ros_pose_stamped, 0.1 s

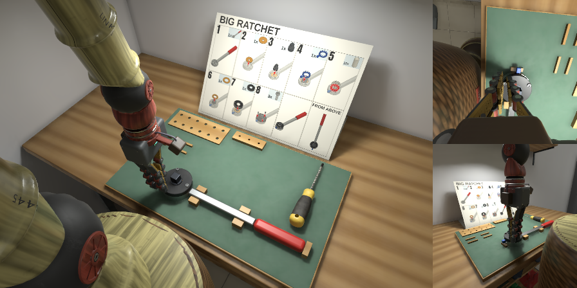R 295 99 65, 0 0 -100, 100 9 0, 7. Camera 18 -244 654, 56 35 -75, 47 -88 -6
pose: {position: {x: 0.2949, y: 0.0991, z: 0.0651}, orientation: {x: -0.674, y: -0.738, z: 0.001, w: 0.001}}
gripper: {position: 0.0071}

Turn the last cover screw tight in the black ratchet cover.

pose: {position: {x: 0.2963, y: 0.0979, z: 0.0646}, orientation: {x: -0.758, y: -0.653, z: 0.002, w: 0.001}}
gripper: {position: 0.0223}
